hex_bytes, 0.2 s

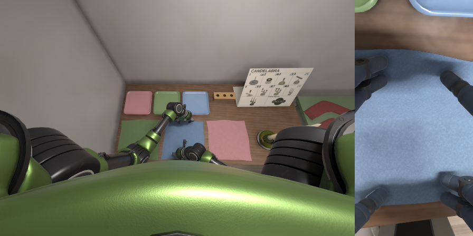R 35 915 82, 2 100 0, 100 -2 -7, 59, tips 0 -38 145, 12 38 146, -12 37 147. L 51 914 326, -1 100 0, 100 1 -6, 59, tips 0 39 145, 12 -37 146, -12 -37 146. Base. Head 0 69. Camera 937, 0 93 36, 100 0 0

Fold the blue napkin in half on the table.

7FA8058038008008008888008008008008008008008008007FF80380A800800800877800800800800800800800800800800800800800800
